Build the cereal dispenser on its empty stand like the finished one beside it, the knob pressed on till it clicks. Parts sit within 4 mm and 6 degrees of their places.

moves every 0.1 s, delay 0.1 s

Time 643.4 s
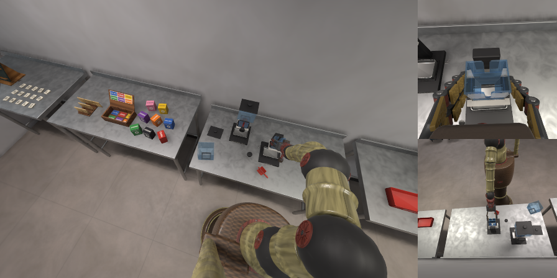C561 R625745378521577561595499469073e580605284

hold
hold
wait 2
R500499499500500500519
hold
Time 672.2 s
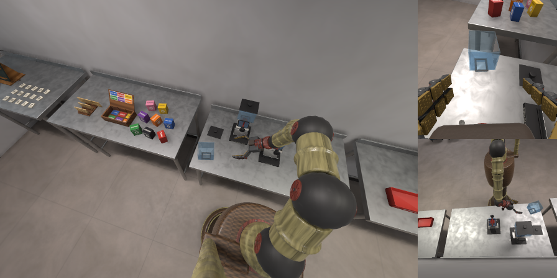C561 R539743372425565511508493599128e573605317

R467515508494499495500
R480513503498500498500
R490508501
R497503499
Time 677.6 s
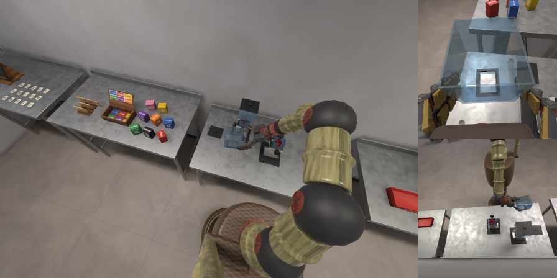C561 R555716372429570512516500599103e582580306

R559473498500503500500
R560476499500504500500
R561478499500504500500
R562481500500504500500
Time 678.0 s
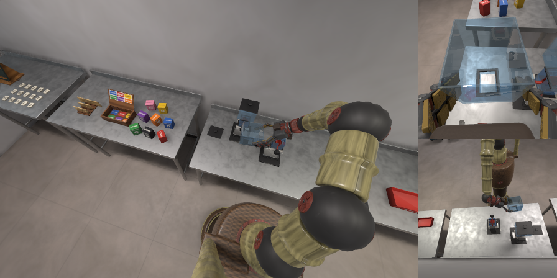C561 R583704372430570515522500598103e593577300

R563484500500504500500
R563488502501504500500
R563493503501504500500
R562499504500503500500
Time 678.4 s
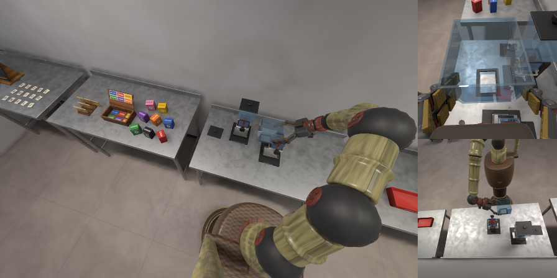C561 R606700372431570519526500596103e605581298

R557509506500503500500
R549519508
R535526509
R521528509
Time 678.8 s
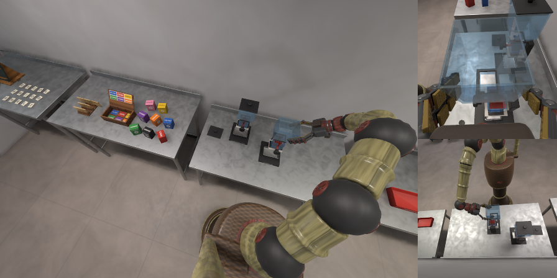C561 R630707376431570520529501596103e617596301

R509523507
R502514504
R499505501
R499500499
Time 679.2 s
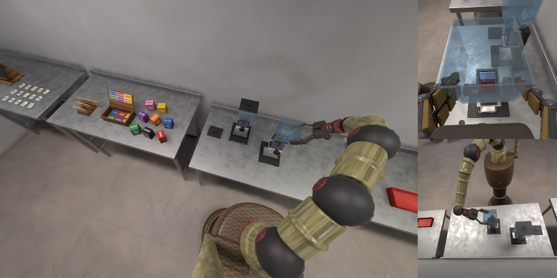C561 R633715378432570521529500596103e619603302

R500498499500501500500
hold
R499498499
R497498499
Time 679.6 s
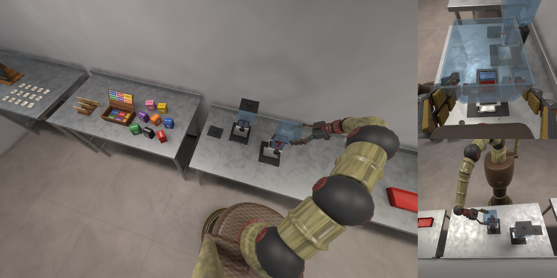C561 R634715378432570522530500595103e620603303

R495498499
R495498499
R496500499500500499500
R497502499
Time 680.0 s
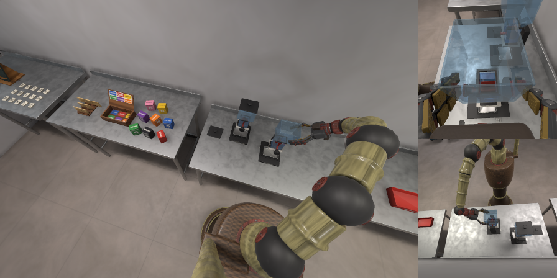C561 R632715378432570521530500595103e619603303

R498504499
R499506499
R499506499
R498505499
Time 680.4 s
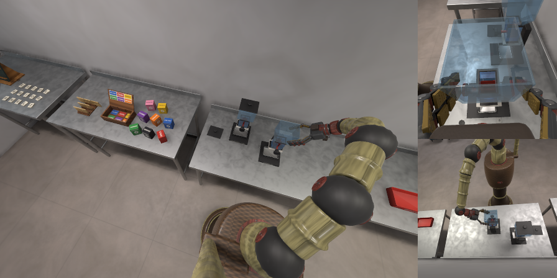C561 R632718378432571521530500595103e619605303

R498504499
R498502499
R499500499
hold
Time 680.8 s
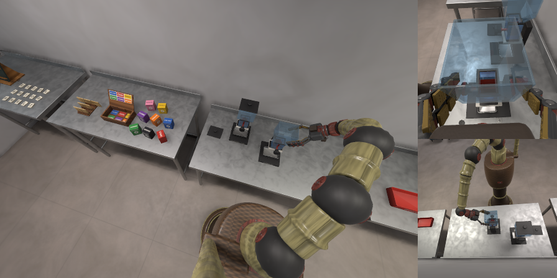C561 R632720378432570521530500595103e620606304

hold
R499500499500500500520
Re498512499
Re497512499
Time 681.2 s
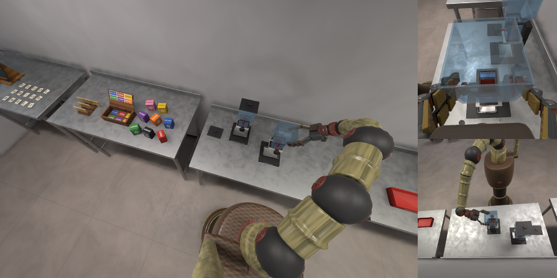C561 R632720378432570521530500595103e620607304

hold
hold
hold
hold
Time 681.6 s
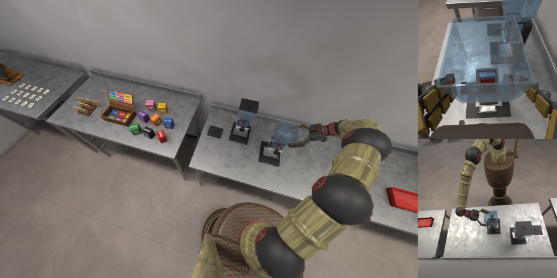C561 R632721378432570521530500595124e619608303

hold
R500496498
R504492497
R511485495
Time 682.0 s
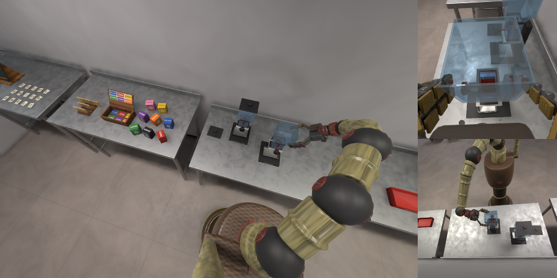C561 R633719378432570521530500595124e620607303

R520476492
R525468490
R527464489
R519463487500501500500
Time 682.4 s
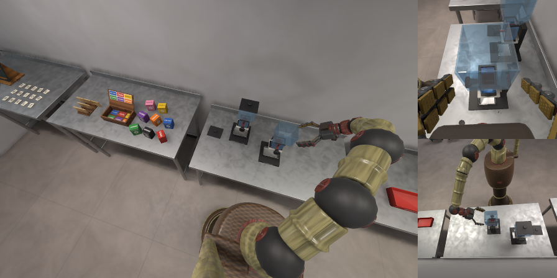C561 R644708374432570521530500595124e623603299

R504463487500502501500
R484466487500503502500
R465470488501504502500
R451477491502506503500
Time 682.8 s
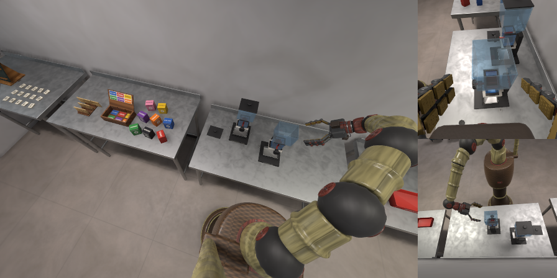C561 R639694369432569526535500594124e618588293

R441485495502509505500
R437495499502511506500
R436503504503513507500
R437510508503514507500
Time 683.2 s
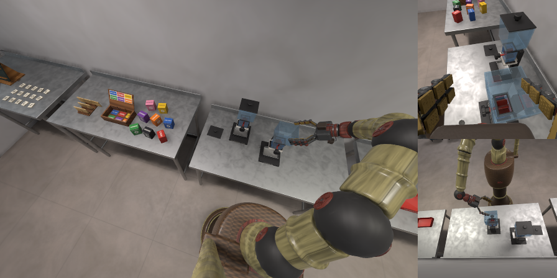C561 R614691369433562540550500586124e606575288

R438515511503514506500
R440519512504514505500
R441523514504515504500
R443526515503515503500
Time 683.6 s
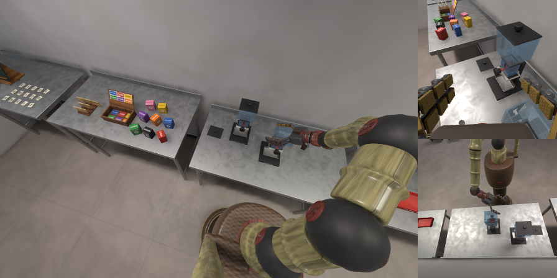C561 R589699375439555557568500574124e595573290

R444528517502515502500
R446530518501515500500
R449532519499515499500
R451535520498515499500
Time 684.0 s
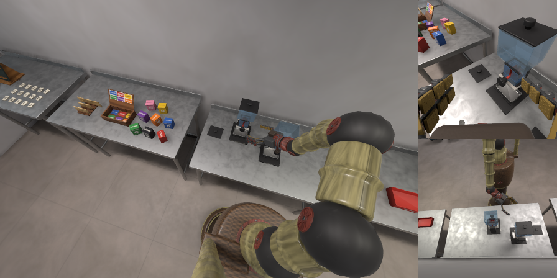C561 R566712383452554569582500557124e580579296

R453536521497515498500
R454538522495515497500
R456539523494515497500
R458540523494515497500
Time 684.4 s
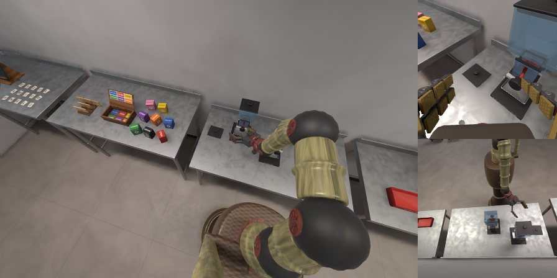C561 R547729394470560574593500537124e562589305

R460541524493515497500
R461541524493515497500
R462543525493513498500
R464544525493511499500
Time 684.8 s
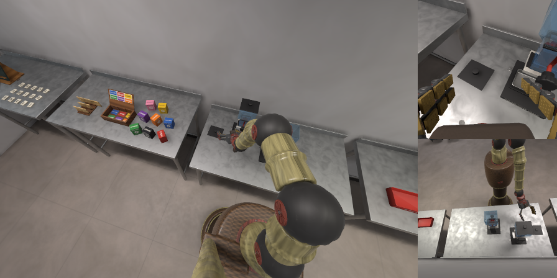C561 R531747405488568572599499517124e543603313

R466544526495508499500
R471540524496506500500
R477535521
R485526516499501500500
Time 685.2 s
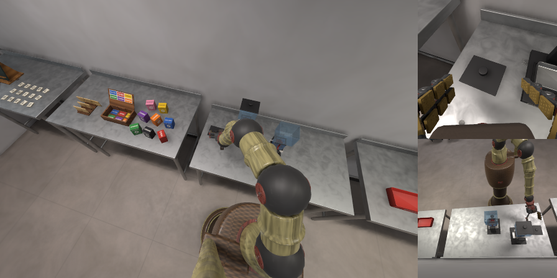C561 R518767416495573568600500507124e532620320

R492518510
R497508506
hold
hold
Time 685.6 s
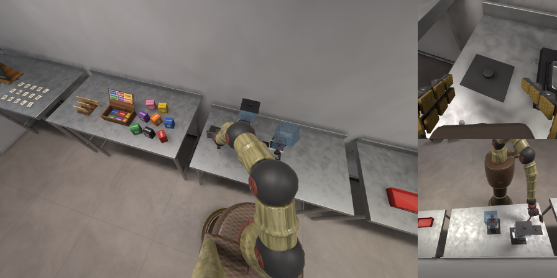C561 R516771418496573568600499507124e530626322

hold
R500499499
R500500501500500500460
R501501503500500500460
